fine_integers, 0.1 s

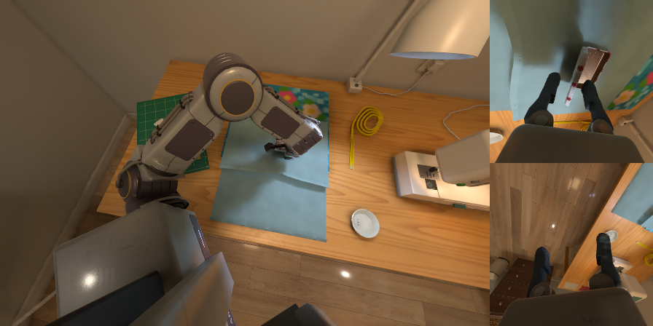R 317 -337 410, 0 0 -100, 0 100 0, 72. L 454 218 95, 14 19 -97, 57 78 24, 34. Base. Head 64 69. Camera 185 50 661, 16 32 -93, 90 -44 0
31705,-33690,41027,2,31392,-19,7200,45412,21845,9506,9442,28955,3516,3400,0,0,0,11107,12000

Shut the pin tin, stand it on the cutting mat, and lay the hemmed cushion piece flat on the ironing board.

31707,-33696,41027,3,31393,-19,7200,45436,21967,9229,9429,28928,3514,3400,-4,2,1,11107,12000
